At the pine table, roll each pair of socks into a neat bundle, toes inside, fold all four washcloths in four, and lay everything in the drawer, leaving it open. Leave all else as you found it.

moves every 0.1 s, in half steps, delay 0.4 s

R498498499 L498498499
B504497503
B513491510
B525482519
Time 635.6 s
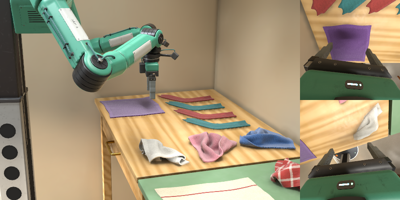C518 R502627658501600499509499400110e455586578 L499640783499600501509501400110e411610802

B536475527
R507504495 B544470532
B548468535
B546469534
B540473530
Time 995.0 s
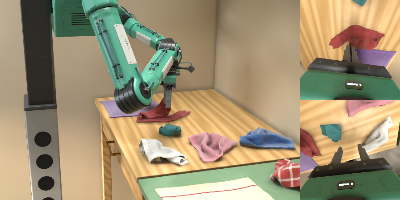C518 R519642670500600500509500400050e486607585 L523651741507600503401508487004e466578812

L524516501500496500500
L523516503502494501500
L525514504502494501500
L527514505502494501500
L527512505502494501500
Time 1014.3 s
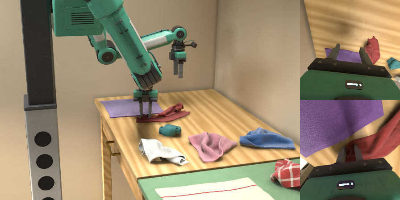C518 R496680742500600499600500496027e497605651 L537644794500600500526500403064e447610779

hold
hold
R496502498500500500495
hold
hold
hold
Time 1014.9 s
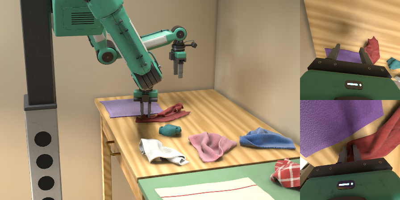C518 R497680742500600500600500496020e497606650 L537644794500600500526500403064e447610779

R499502497500500500495
hold
hold
R497502496
R497502496502500501497
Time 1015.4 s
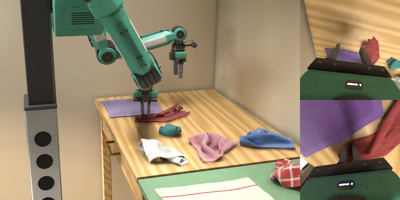C518 R496680742500600500600500496015e497606651 L537644794500600500526500403064e447610779

hold
hold
hold
R499502497500500500497
hold
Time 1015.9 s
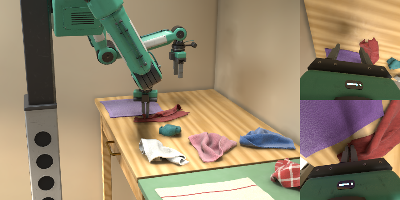C518 R496680742500600500600500496006e497606650 L537644794500600500526500403064e447610779

hold
hold
hold
R497504496500500500504
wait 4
R501486498
R503468499
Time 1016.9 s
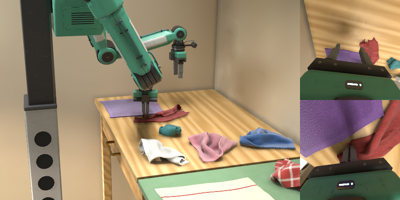C518 R496680742501600500600499497004e497606650 L537644794500600500526500403064e447610779

R504456502
R502454501
R500456500499500502500
R500460500
R502474501
R501490498
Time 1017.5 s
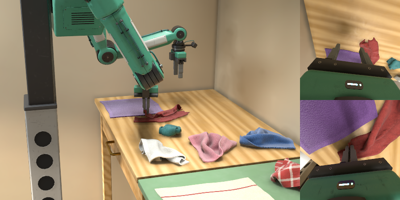C518 R497672742500600500600500496004e499605649 L537644794500600500526500403064e447610779

hold
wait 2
R506472501503500499500
R515446501504498497500
R520436501504498497500
R521440502504500497500
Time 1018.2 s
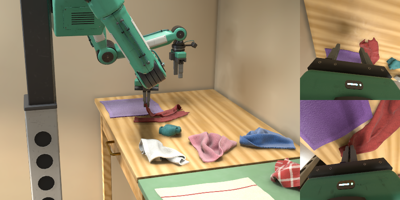C518 R498667742500600500600500496004e500604650 L537644794500600500526500403064e447610779

R523438503504500497500
R523440503504500497500
R526442502504500497500
R528444503504500497500
R528446503504500497500e530478503
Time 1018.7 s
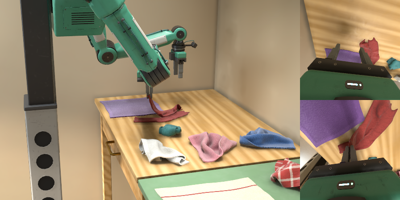C518 R502653743502600503600498497004e506601649 L537644794500600500526500403064e447610779

R532446503506498497500
R535448503506498497500
R535450503505498496500
R538450505506498494500
R541452504507496495500
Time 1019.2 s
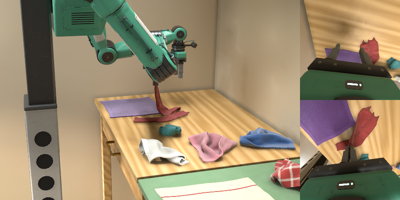C518 R509639745504600506600496497004e511597649 L537644794500600500526500403064e447610779

R544452503507496495500
R546452504507498495500
R545454506506498494500
R545456506505498496500
R545456506506496497500
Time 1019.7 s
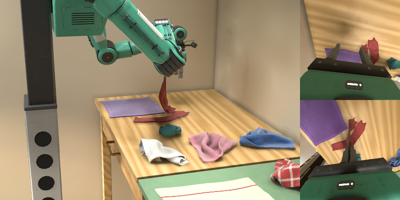C518 R521625746508599513600492500004e519590648 L537644794500600500526500403064e447610780

R546456504507496495500
R546456502506496494500
R546456502506496494500
R546458504506496494500
R547460505506496494500
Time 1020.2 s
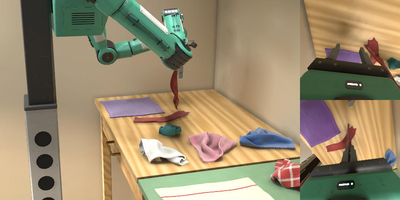C518 R533613749512598518599488502004e526584648 L537644794500600500526500403064e447610780

R549460506506494494500
R546464504506494494500
R527476501
R508490498503500499500
hold
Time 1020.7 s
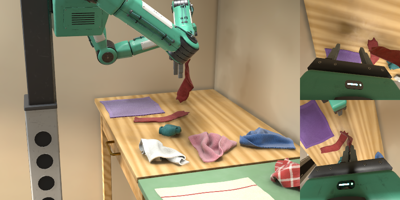C518 R546602750516596523598482505004e531577649 L537644794500600500526500403064e447610780

R497498496
hold
hold
hold
hold
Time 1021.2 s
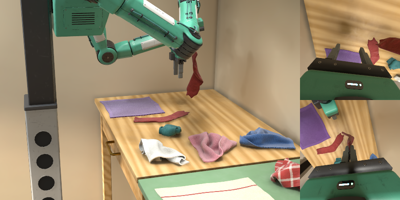C518 R551598751517595526598480507004e532575648 L537644794500600500526500403064e447610780

hold
hold
hold
hold
hold
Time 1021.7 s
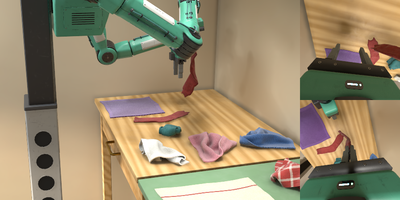C518 R551598751517595526598480507004e532575648 L537644794500600500526500403064e447610780

hold
hold
hold
hold
hold
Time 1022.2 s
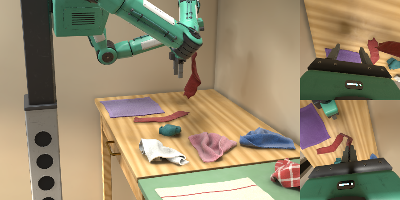C518 R551598751517595526598480507004e532575648 L537644794500600500526500403064e447610780

hold
hold
hold
hold
hold
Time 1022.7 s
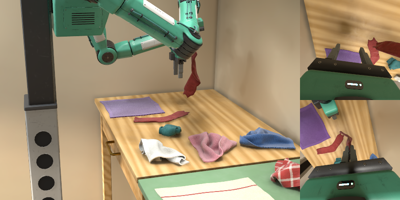C518 R551598751517595526598480507004e532575648 L537644794500600500526500403064e447610780

hold
hold
hold
hold
hold
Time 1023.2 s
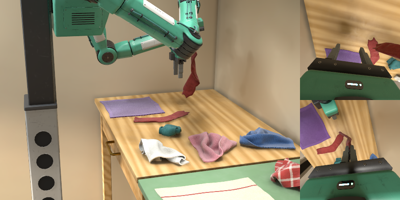C518 R551598751517595526598480507004e532575648 L537644794500600500526500403064e447610780

hold
hold
hold
hold
hold
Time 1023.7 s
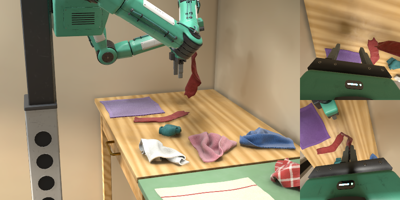C518 R551598751517595526598480507004e532575648 L537644794500600500526500403064e447610780

hold
hold
hold
hold
hold
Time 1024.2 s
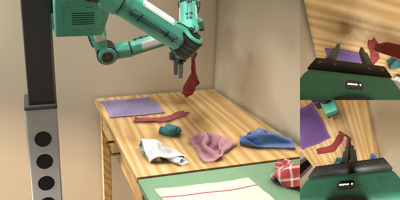C518 R551598751517595526598480507004e532575648 L537644794500600500526500403064e447610780

hold
hold
hold
hold
hold
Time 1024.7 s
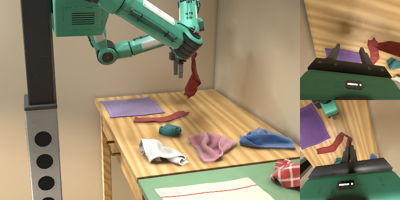C518 R551598751517595526598480507004e532575648 L537644794500600500526500403064e447610780

hold
hold
hold
hold
hold
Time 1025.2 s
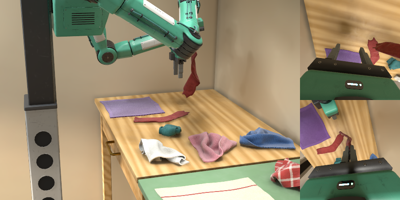C518 R551598751517595526598480507004e532575648 L537644794500600500526500403064e447610780

hold
hold
hold
hold
R517508518503512504500
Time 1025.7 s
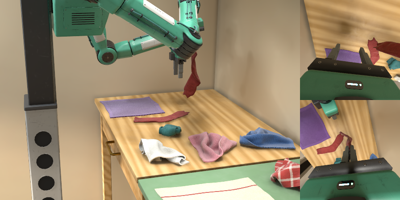C518 R551598751517595526598480507004e532575648 L537644794500600500526500403064e447610780

R537520538503526506500
R537526540505530507500
R528526533506530506500
R518528521506532506500
R510530512506532506500 L497496496
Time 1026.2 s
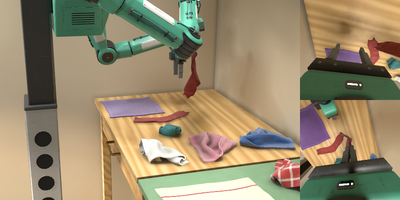C518 R554599754517595526598483501004e531574653 L537644794500600500526500403064e447610780

R502532505503526506500
R495536497502518505500
R480540487498510504500
R468544479496504503500
R459544474495502504500
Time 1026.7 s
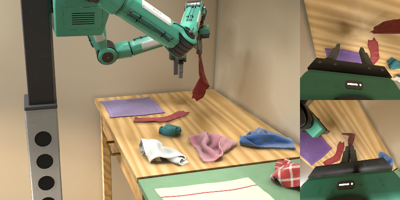C518 R560608761517595525596490472004e527577659 L537644794500600500526500403064e447610780

R458540473495502504500
R458538473495500504500
R457536475494496503500
R458536473494496503500
R456534472494496503500
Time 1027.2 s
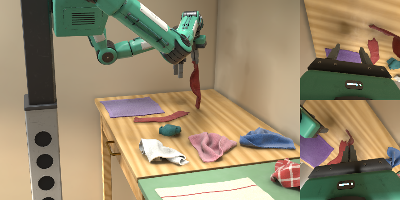C518 R553620757515596522594493466004e522584655 L537644794500600500526500403064e447610780

R456532472e491518479
R455534474496496503500
R457534475494496503500
R456536477494494503500
R457536479494492503500
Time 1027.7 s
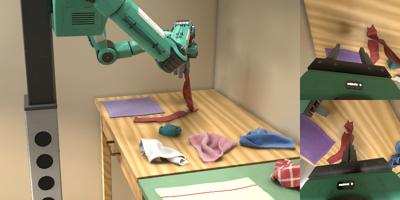C518 R542630751512598517595494469004e518591650 L537644794500600500526500403064e447610780

R458538480494492503500
R458538480495492502500
R458538480496490503500
R458540480496490503500
R459538483495490502500
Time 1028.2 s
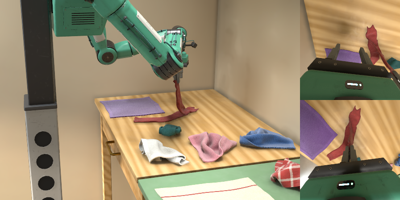C518 R532639745509599513596495474004e515595646 L537644794500600500526500403064e447610780

R456538485494490503500
R455538487495492504500
R455538487495492504500
R454536489494492503500
R453534491494492503500
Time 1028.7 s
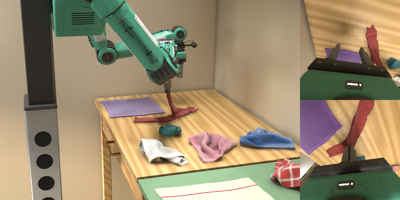C518 R520651741506600508598495483004e510600643 L537644794500600500526500403064e447610780

R453536491494492503500
R455536492495490504500
R454536493496490503500
R454536493497492501500
R453536495500494500500
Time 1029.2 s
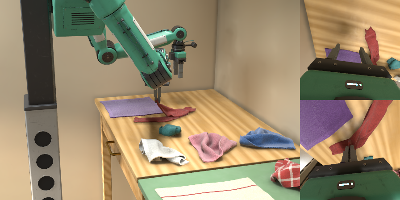C518 R508662738502600502600498491004e504604644 L537644794500600500526500403064e447610780

R453536495502494501500
R457534495500494500500
R472522497
hold
hold
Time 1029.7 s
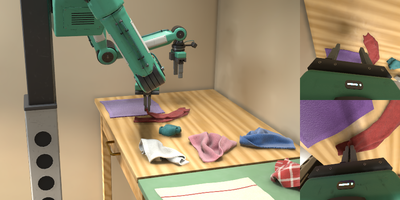C518 R496672737500600500600500498004e498607644 L537644794500600500526500403064e447610780

hold
hold
R500498496
R499498493500498500500
R500498491
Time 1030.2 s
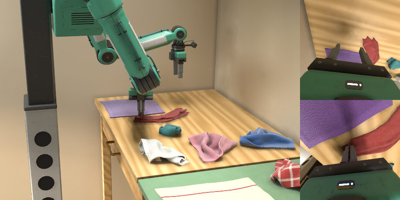C518 R491676737500600500600500500004e495608644 L537644794500600500526500403064e447610780

R500498491502498501500e510496494
R500498491
R500500491500498500500
hold
R497498496
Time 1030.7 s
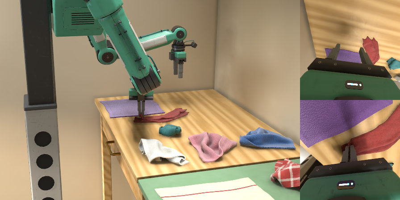C518 R491676736500600500600500501004e496608644 L537644794500600500526500403064e447610780

hold
hold
R499496497502500501510
R499494497502500501523
R499494497
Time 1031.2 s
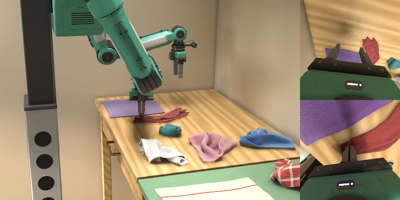C518 R492676735500600500600500502004e497608642 L537644794500600500526500403064e447610780

R497494496500500500513
R496494495
R493496492500500500514
R491496491
R493496492500500500506
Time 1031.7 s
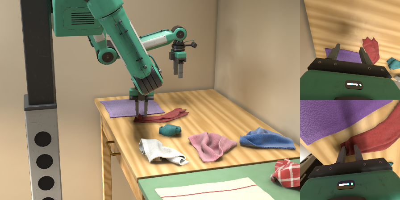C518 R492675734500600501600500502040e497608642 L537644794500600500526500403064e447610780

R494498494
R496502495
R497506496
R499510497
R498514499
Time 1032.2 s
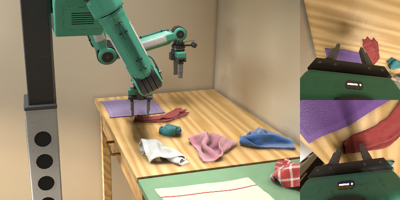C518 R490675733500600501600500502060e497608640 L537644794500600500526500403064e447610780

R498516499
R499510497
hold
R499500497
hold
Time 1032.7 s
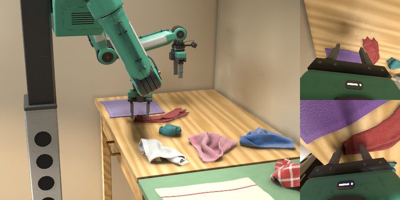C518 R490678733499600500600501502060e496609641 L537644794500600500526500403064e447610780

hold
R499500497
R499502497
R499504497
R498504499500500500494
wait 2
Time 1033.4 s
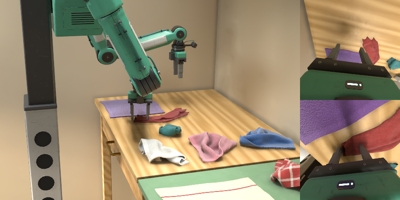C518 R490679733499600500600500502060e496609641 L537644794500600500526500403064e447610780

hold
R497502496500500500495
hold
R497502496499500502495
hold
R497502496500500500495
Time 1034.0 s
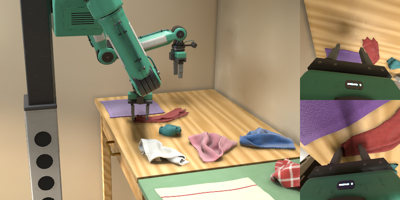C518 R490679733500600500600500502049e496609641 L537644794500600500526500403064e447610780

hold
R496502498501500503495
hold
R497504496500500500497
hold
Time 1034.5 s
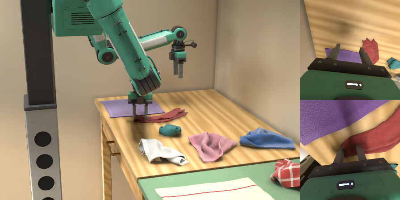C518 R490680733500600500600500502039e496609641 L537644794500600500526500403064e447610780

R497502496499500502495
hold
R497504496500500500495
hold
R496502498499500502497
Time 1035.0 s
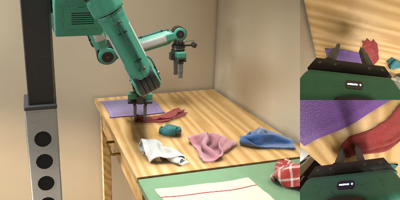C518 R490680733500600500600500502027e496609641 L537644794500600500526500403064e447610780

hold
R497502496502500501495
hold
R497504496499500502497
R497504496499500502500
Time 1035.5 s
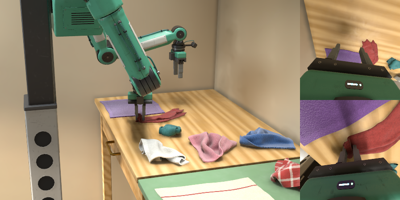C518 R490680733500600500600500502019e496609641 L537644794500600500526500403064e447610780

R497502496500500500496
hold
R497504496500500500497
hold
hold
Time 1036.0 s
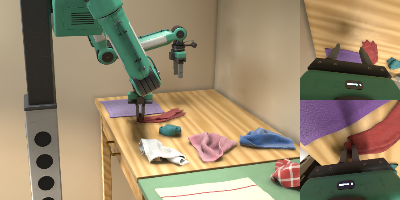C518 R490680733500600500600500502008e496609641 L537644794500600500526500403064e447610780

hold
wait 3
R504476497499498502500
R507450499
R513438500500498500500
R513436500500496500500
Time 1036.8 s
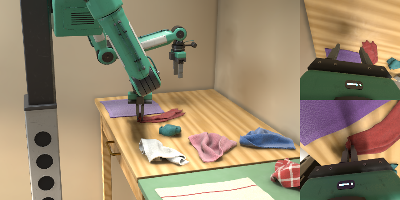C518 R490680733500600500600500502007e496609641 L537644794500600500526500403064e447610780

R515438501
R517440502500496500500
R520442501501492498500
R521442502500486496500
R526444502500482496500
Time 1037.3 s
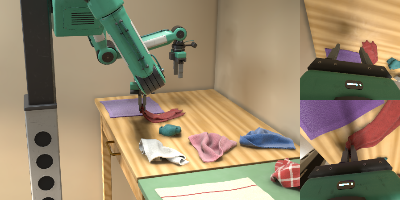C518 R493665733500600500600500505006e501606640 L537644794500600500526500403064e447610780

R528446503500480496500
R532448503501480494500
R532448503501480494500
R535448503501480494500
R538448502501480494500
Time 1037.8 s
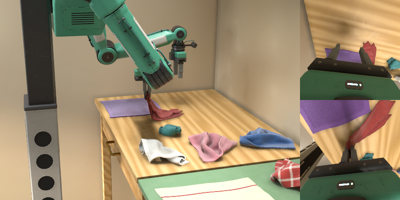C518 R499651734503600501599497516006e507602641 L537644794500600500526500403064e447610780

R538450505501478494500
R540450505501478494500
R540450505501480494500
R541450504503480495500e539460503
R541450504503480495500
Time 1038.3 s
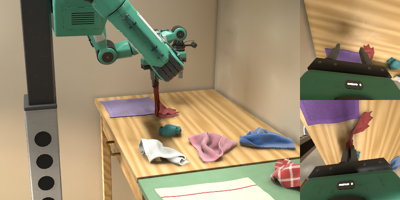C518 R510636736509600503593490536006e518593643 L537644794500600500526500403064e447610780

R541450504501480494500
R538450505498478495500
R538450505494478494500
R538452502492478494500
R539450503490476493500
